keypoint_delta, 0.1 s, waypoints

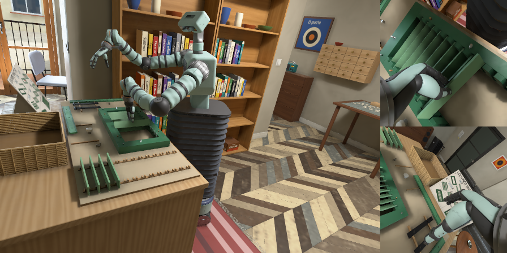R -509 300 1406, 0 100 0, -61 0 -79, 81, tips 13 -10 103, 18 89 104, 3 90 105. L -256 531 1175, 31 79 -53, 36 -61 -70, 1, tips 12 -32 105, 19 -46 106, 5 -45 106. Base. Camera 600, 5 40 91, 99 -13 0

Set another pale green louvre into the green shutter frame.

R501500500498500500499499499t500500500i500500500m500500500 L498501497503504506506498500t501487495i499507497m499507497 B500500500
